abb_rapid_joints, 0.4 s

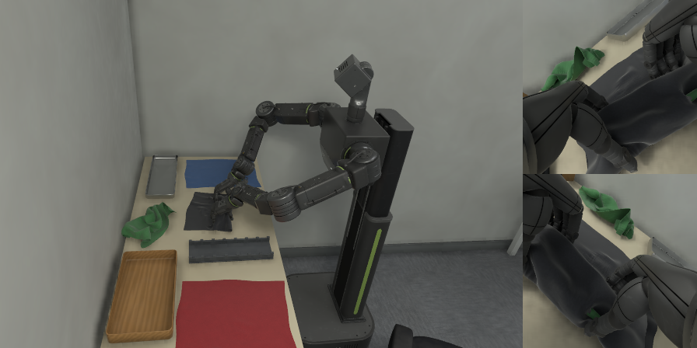R joints 76 42 -114 101 25 -44 98, 531 -137 20, 1 17 -98, 100 2 1, 44, tips 14 -4 104, 19 57 107, 3 47 105, -10 46 102, -26 62 94. L joints 71 17 -106 84 32 -48 89, 546 -37 20, -2 -18 -98, -98 19 -2, 46, tips 13 12 103, 18 -48 106, 3 -46 105, -10 -46 102, -25 -57 94. Torso joints 737. Base. Camera 636 1297 1069, -16 -84 -52, -99 14 7
T_ROB_R: MoveAbsJ [75.7,42.0,-113.9,100.8,24.9,-44.0,98.1], vmax, fine, tool0;
T_ROB_R: g_MoveTo 43.7;
T_ROB_R: Set_thumb [14.4,-4.3,104.2];
T_ROB_R: Set_index [18.6,57.2,107.4];
T_ROB_R: Set_middle [3.4,46.7,105.3];
T_ROB_R: Set_ring [-10.2,46.3,102.3];
T_ROB_R: Set_little [-26.5,61.8,94.0];
T_ROB_L: MoveAbsJ [71.0,16.7,-106.3,84.4,31.6,-47.8,89.2], vmax, fine, tool0;
T_ROB_L: g_MoveTo 46.5;
T_ROB_L: Set_thumb [12.9,12.4,102.5];
T_ROB_L: Set_index [17.5,-47.5,105.8];
T_ROB_L: Set_middle [3.1,-45.7,105.4];
T_ROB_L: Set_ring [-10.4,-46.3,102.2];
T_ROB_L: Set_little [-25.0,-57.5,94.0];
Set_torso [737.2];
Set_base [0.0,0.0,0.0];

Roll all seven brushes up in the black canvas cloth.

T_ROB_R: MoveAbsJ [75.7,41.9,-113.9,100.6,25.0,-43.9,98.1], vmax, fine, tool0;
T_ROB_R: g_MoveTo 24.8;
T_ROB_R: Set_thumb [14.8,13.8,104.6];
T_ROB_R: Set_index [18.7,57.0,107.3];
T_ROB_R: Set_middle [3.3,42.0,104.9];
T_ROB_R: Set_little [-24.9,58.4,94.0];
T_ROB_L: MoveAbsJ [71.0,16.7,-106.3,84.2,31.7,-47.6,89.1], vmax, fine, tool0;
T_ROB_L: g_MoveTo 43.7;
T_ROB_L: Set_thumb [12.6,10.9,103.6];
T_ROB_L: Set_index [17.4,-45.5,105.2];
T_ROB_L: Set_middle [3.1,-45.3,105.2];
T_ROB_L: Set_ring [-10.4,-46.2,102.2];
T_ROB_L: Set_little [-24.9,-57.3,94.0];
Set_base [0.0,0.2,0.0];
